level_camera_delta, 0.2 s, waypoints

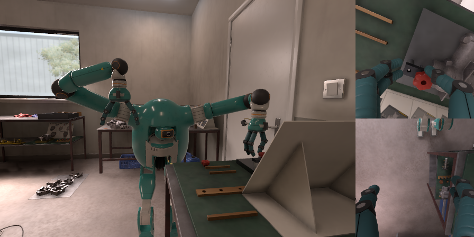R -250 95 725, 0 100 0, 99 0 15, 126, tips 0 -75 146, 12 74 147, -12 74 147. L 344 212 707, -2 100 -1, 88 2 47, 39, tips 0 26 145, 12 -30 146, -12 -29 146. Base. Camera 1178, 0 10 99, 100 -2 0

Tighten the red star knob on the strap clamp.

R501500500500500500500 L523501493500500500509t500509501i500500500m500500500 B500500500
